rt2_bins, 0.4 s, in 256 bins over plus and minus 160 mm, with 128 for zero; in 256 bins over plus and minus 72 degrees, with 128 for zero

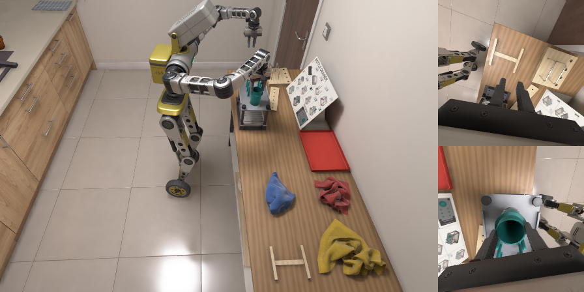R 491 -78 269, 0 0 -100, -91 -42 0, 56. L 420 370 282, 0 0 -100, 95 30 0, 23. Base. Camera 443 -1363 1238, -8 65 -76, 99 15 3

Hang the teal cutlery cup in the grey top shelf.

0 128 128 90 128 128 128 149 128 128 128 128 128 128 201 128 128 128
